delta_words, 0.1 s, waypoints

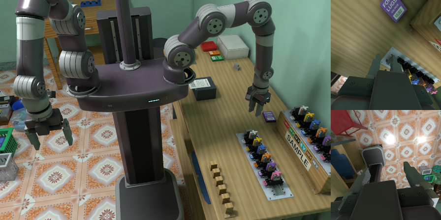R -386 661 626, 0 100 0, -99 0 -16, 94. L 390 871 996, 1 100 0, 56 0 -83, 30. Base. Camera 985, -2 65 76, 100 3 0

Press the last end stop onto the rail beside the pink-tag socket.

R right 0 L right 21 down 6 away 42 ccw 18 B501500500
